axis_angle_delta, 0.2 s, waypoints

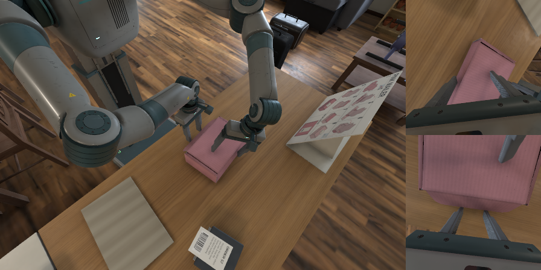R 491 -3 31, 10 -1 -100, -1 -100 1, 60. L 665 -10 83, -24 -17 -96, -78 -55 29, 101. Base. Camera 785 -344 740, -31 43 -85, 79 61 2

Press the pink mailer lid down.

right position: 2.0 -0.1 1.8; rotation: 0.62 -0.76 -0.20 0.5; gripper: 6.0
left position: 0.3 0.2 0.8; rotation: -0.56 0.83 -0.01 11.0; gripper: 10.0
base: 0.0 0.0 0.0
